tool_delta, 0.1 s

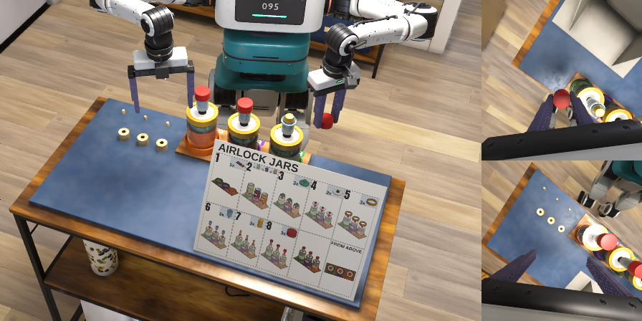R -161 1072 1202, 1 100 0, 98 -1 18, 128. L 270 1097 1188, 0 100 0, -90 0 -43, 41. Base. Camera 1318, 3 73 68, 100 -4 0

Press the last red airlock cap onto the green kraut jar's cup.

R515462523501499500500 L480535463500500500487 B500500500
